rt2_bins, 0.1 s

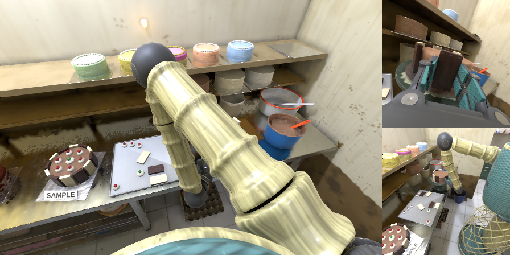R 565 -288 1024, 74 -67 6, -67 -74 0, 46. Base. Camera 129 -27 1641, 69 -24 -69, -32 -95 0

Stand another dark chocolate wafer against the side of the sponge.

0 130 126 126 127 128 128 163 128 128 128
